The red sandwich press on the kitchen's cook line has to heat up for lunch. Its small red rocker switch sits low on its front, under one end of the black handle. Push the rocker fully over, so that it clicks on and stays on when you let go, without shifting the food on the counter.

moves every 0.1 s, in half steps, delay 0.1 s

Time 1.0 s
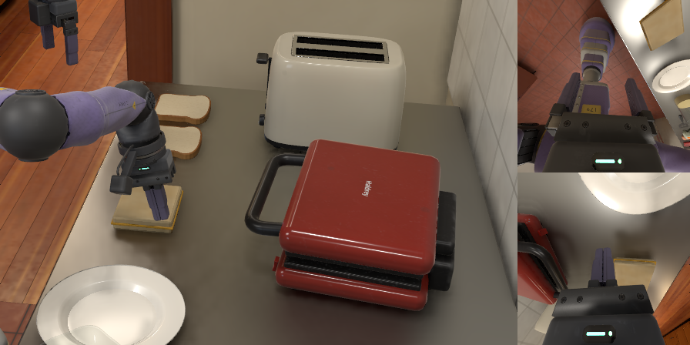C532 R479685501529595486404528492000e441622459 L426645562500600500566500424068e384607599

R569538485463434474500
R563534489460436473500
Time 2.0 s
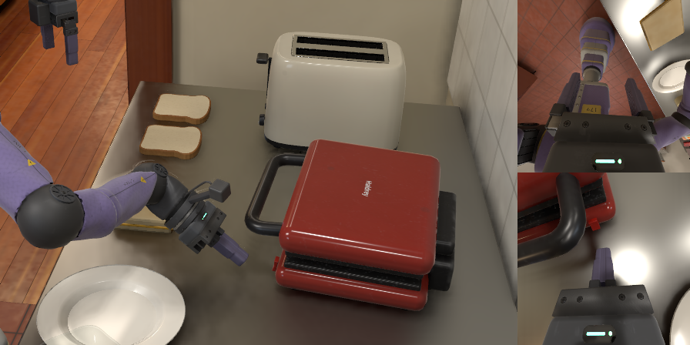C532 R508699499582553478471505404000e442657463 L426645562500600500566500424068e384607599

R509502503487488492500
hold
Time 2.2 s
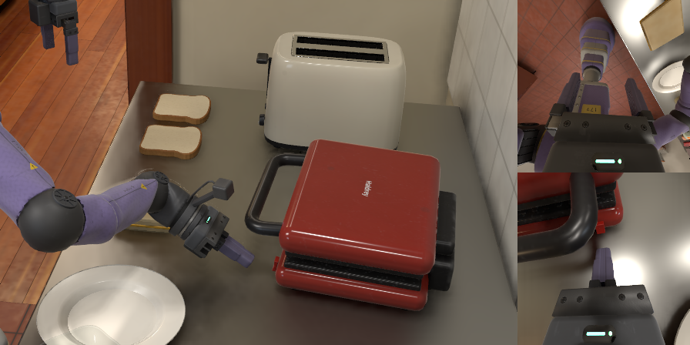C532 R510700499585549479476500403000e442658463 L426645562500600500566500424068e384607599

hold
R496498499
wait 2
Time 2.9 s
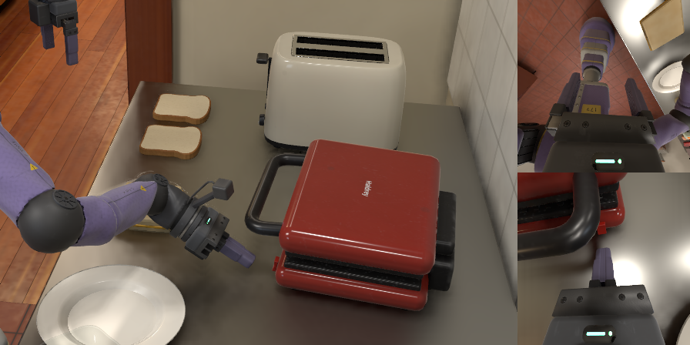C532 R509700499585548480477500403000e442657463 L426645562500600500566500424068e384607599

hold
R508504498
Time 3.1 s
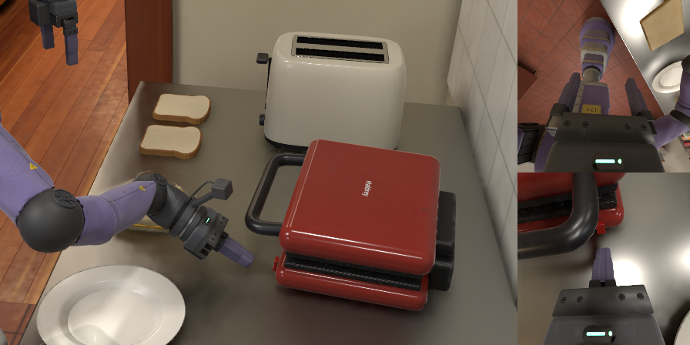C532 R509699499585548480477500403000e442658463 L426645562500600500566500424068e384607599

R519510494
R523508493
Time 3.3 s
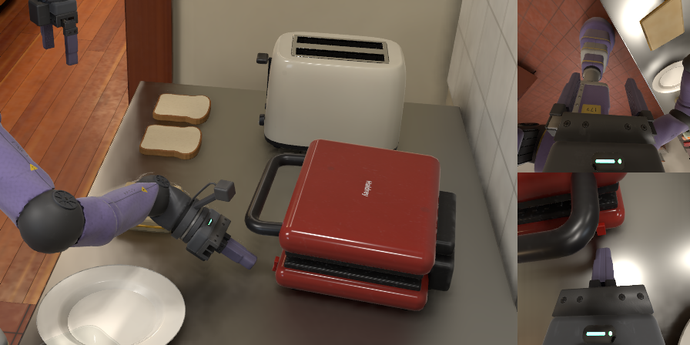C532 R512701498585548479476500403000e442659464 L426645562500600500566500424068e384607599

R521502493
R515498495
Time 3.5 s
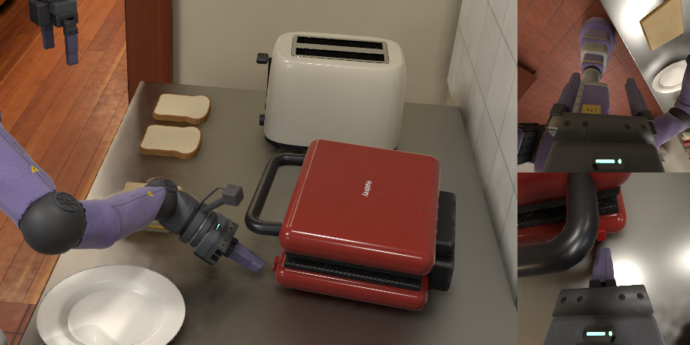C532 R515701498585549479476500403000e442660465 L426645562500600500566500424068e384607599

R510498497
R508500498
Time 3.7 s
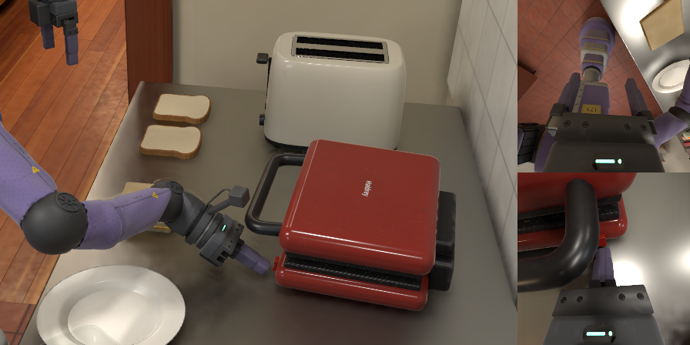C532 R516702497585548479476500403000e442660465 L426645562500600500566500424068e384607599

R506500498
R503498497
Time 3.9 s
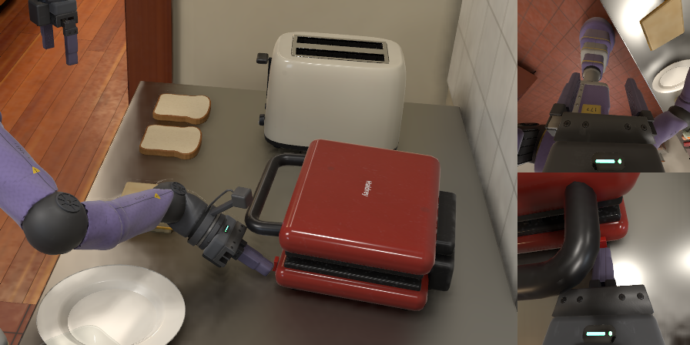C532 R517702497585548480477500403000e442661466 L426645562500600500566500424068e384607599

hold
hold
hold
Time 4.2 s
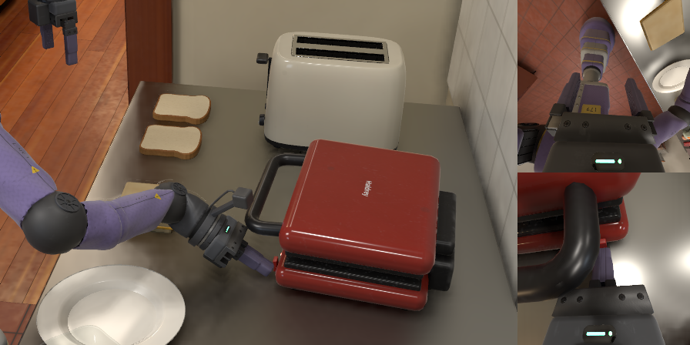C532 R517702497585549480477500403000e442661466 L426645562500600500566500424068e384607598

R488492502
R472486505499500498520
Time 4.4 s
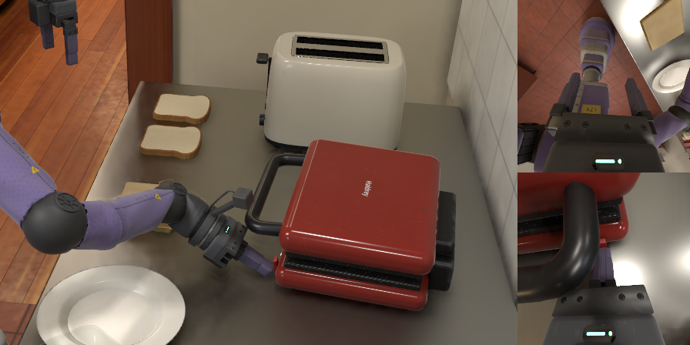C532 R516702497585549480477500403000e442660465 L426645562500600500566500424068e384607598

R452478509
R440466510500500500540 L492498500
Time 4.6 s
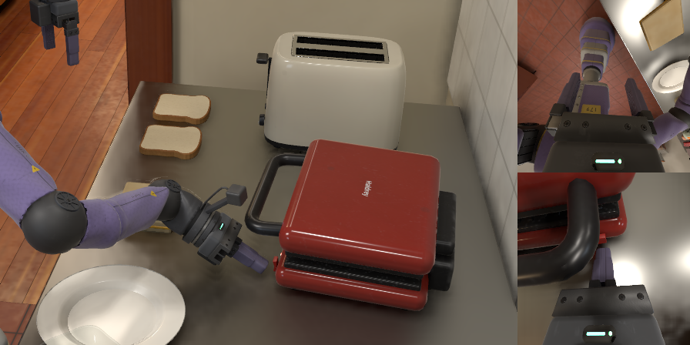C532 R512700498585548480477500403009e442658463 L426645562500600500566500424068e384607599

R433452513500500500540
R431442513500500500540
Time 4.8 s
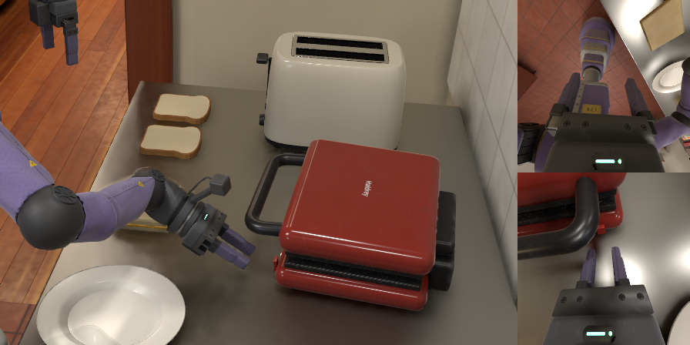C532 R505695500585548480477500403038e442653461 L426645562500600500566500425068e384607599

R437436511500500500530
R444434509
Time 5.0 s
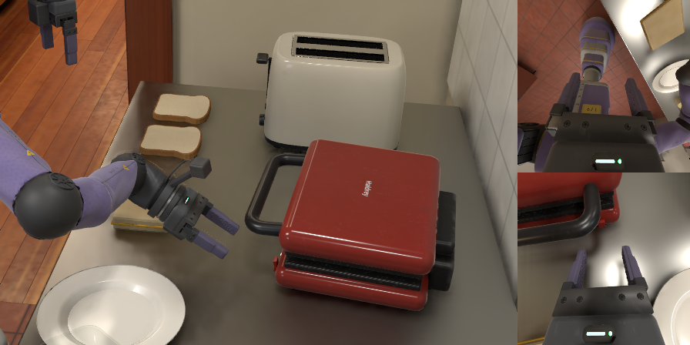C532 R498688501585548480477501403067e443647460 L426645562500600500566500424068e384607599

R458444507
R472460505
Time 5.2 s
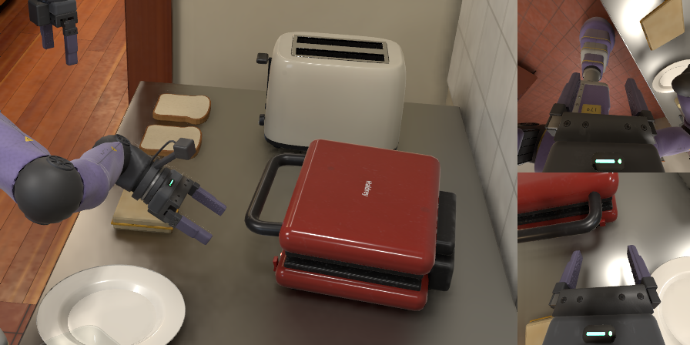C532 R493682502585548480477500403068e443641459 L426645562500600500566500424068e384607599

R484478501
hold
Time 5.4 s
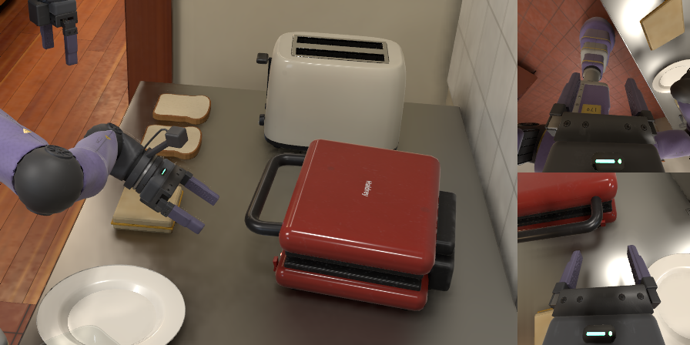C532 R492680502585548480477500403068e444639459 L426645562500600500566500424068e384607599

hold
R497498499
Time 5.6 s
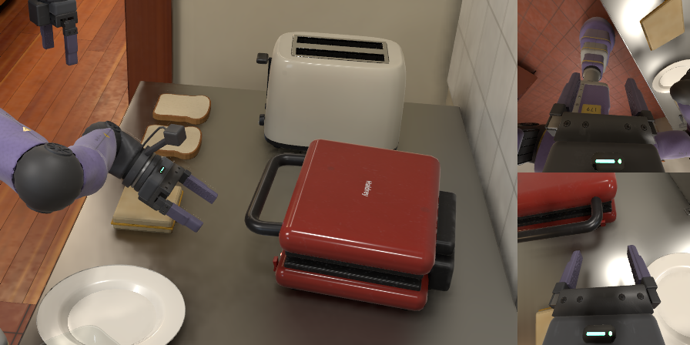C532 R492680502585549480477500403068e444639459 L426645562500600500566500424068e384607599

hold
hold
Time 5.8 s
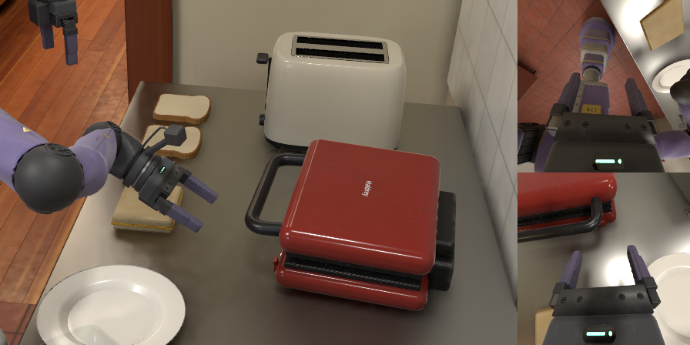C532 R492680502585548480477500403068e444639459 L426645562500600500566500424068e384607599

hold
hold
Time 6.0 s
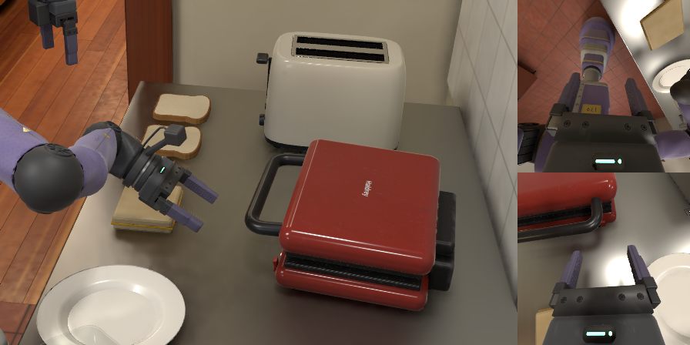C532 R492680502585548480477500403068e444639459 L426645562500600500566500424068e384607599

hold
hold
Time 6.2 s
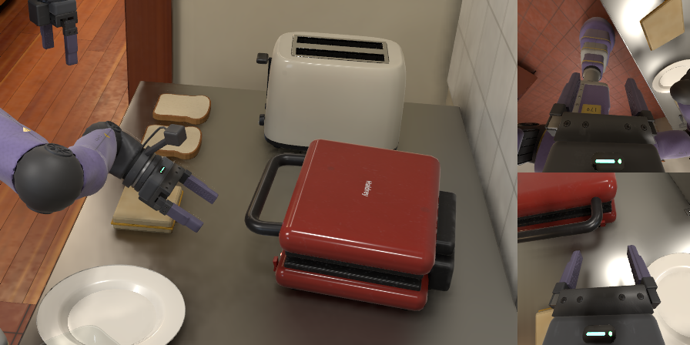C532 R492680502585548480477500403068e444639459 L426645562500600500566500424068e384607599

done
